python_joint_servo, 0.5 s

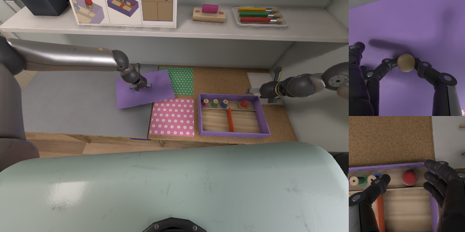R joints 101 97 -109 126 -55 -24 -152, 472 -463 150, 53 -6 -84, -12 -99 0, 60, tips 0 -39 145, 23 38 147, 0 38 147, -23 38 147. L joints 96 32 -121 99 -48 -24 -127, 631 160 62, 47 -3 -88, -16 -99 -5, 14, tips 0 17 143, 23 -77 145, 0 -15 145, -23 -82 143. Torso joints 746. Base. Head -4 64. Camera 116 -5 651, 44 -3 -90, -6 -100 0
right.servo_j([1.757, 1.695, -1.902, 2.207, -0.968, -0.412, -2.645])
right.gripper.move(0.060)
right.move_thumb(0.000, -0.039, 0.145)
right.move_index(0.023, 0.038, 0.147)
right.move_middle(0.000, 0.038, 0.147)
right.move_ring(-0.023, 0.038, 0.147)
left.servo_j([1.673, 0.559, -2.108, 1.730, -0.839, -0.419, -2.216])
left.gripper.move(0.014)
left.move_thumb(0.000, 0.017, 0.143)
left.move_index(0.023, -0.077, 0.145)
left.move_middle(0.000, -0.015, 0.145)
left.move_ring(-0.023, -0.082, 0.143)
torso.move(0.746)
base.move(0.000, 0.000, 0.000)
head.move(-0.064, 1.115)

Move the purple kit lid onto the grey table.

right.move_thumb(0.000, -0.040, 0.145)
right.move_middle(0.000, 0.039, 0.147)
left.servo_j([1.671, 0.660, -2.096, 1.824, -1.034, -0.524, -1.838])
left.gripper.move(0.001)
left.move_thumb(0.000, -0.002, 0.135)
left.move_index(0.023, -0.078, 0.145)
left.move_middle(0.000, 0.018, 0.126)
left.move_ring(-0.023, -0.079, 0.145)
